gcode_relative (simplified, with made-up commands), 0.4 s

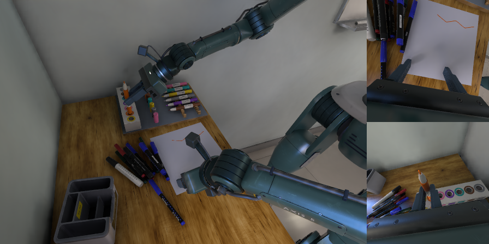R 517 -433 103, 82 -10 -56, -12 -99 0, 13. L 429 -151 16, -1 -51 -86, -100 2 0, 80. Base. Camera 603 86 501, -34 -63 -70, -89 45 4

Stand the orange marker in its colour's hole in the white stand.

T1 G91 G1 X-0.1 Y0.2 Z-9.6 A0.0 B0.0 C0.0 S0.0
